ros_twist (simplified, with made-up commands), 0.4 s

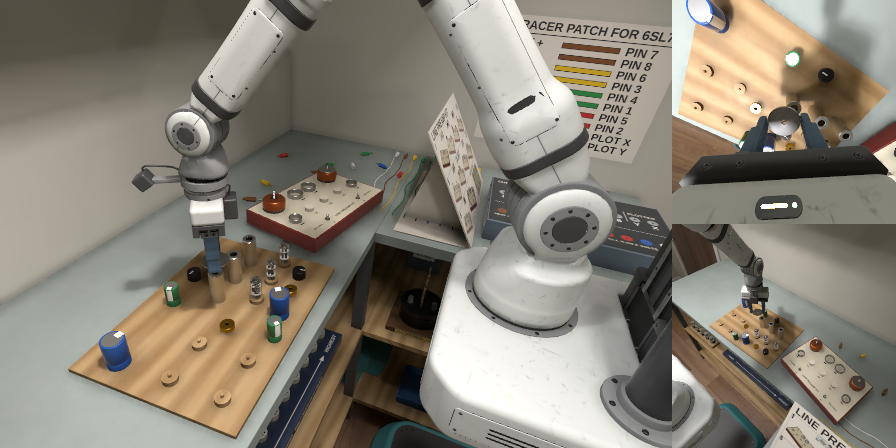R 550 109 121, 0 0 -100, 60 -80 0, 47. Base. Camera 174 556 537, 29 -80 -52, -93 -37 6

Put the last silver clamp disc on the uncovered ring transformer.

twist: {linear: {x: 0.041, y: -0.233, z: 0.021}, angular: {x: 0.01, y: 0.00, z: 0.00}}
gripper: {position: 0.037}
cmd_vel: {linear: {x: 0.000, y: 0.000}, angular: {z: 0.000}}
